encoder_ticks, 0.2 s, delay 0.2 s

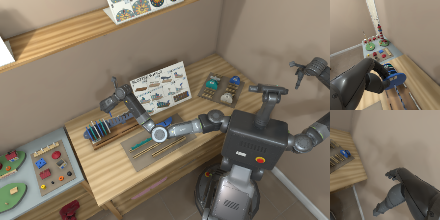R joints 123 40 -59 110 89 -115 68, 406 -156 398, 0 0 -100, 100 0 0, 96, tips 15 -12 123, 21 106 124, 4 106 125, -13 107 122, -28 104 102. L joints 103 128 -54 70 40 -92 72, -73 868 287, 25 32 -92, 76 -65 -2, 1, tips 16 -37 124, 24 -53 125, 7 -53 125, -10 -43 56, -22 -42 51. Torso joints 201. Base. Camera -738 172 1360, 56 26 -79, 37 -93 -4
3450,2500,1377,3301,3063,738,2820,96,15,-12,123,21,106,124,4,106,125,-13,107,122,-28,104,102,3224,3500,1430,2848,2500,1000,2863,1,16,-37,124,24,-53,125,7,-53,125,-10,-43,56,-22,-42,51,201,0,0,2048

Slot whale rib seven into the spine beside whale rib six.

3451,2500,1378,3300,3063,738,2819,96,15,-12,123,21,106,124,4,106,125,-13,107,122,-28,104,102,3293,3500,1347,2814,2445,1053,2892,0,17,-50,119,22,-47,122,6,-47,121,-11,-42,56,-22,-42,51,201,0,0,2048
